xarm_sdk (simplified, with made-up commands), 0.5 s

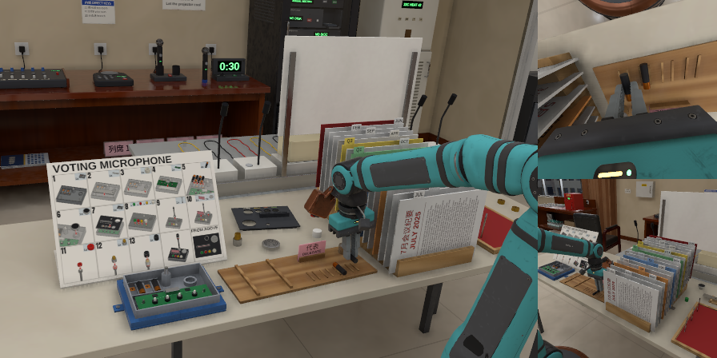R 426 141 54, 5 -11 -99, -36 93 -12, 13. Base. Camera -783 507 737, 92 -10 -37, -9 -99 7
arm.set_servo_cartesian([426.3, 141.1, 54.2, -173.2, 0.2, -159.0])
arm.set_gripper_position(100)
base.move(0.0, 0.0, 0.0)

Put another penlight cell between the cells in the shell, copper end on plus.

arm.set_servo_cartesian([397.8, 268.8, 105.3, -174.5, 0.1, -159.2])
arm.set_gripper_position(62)
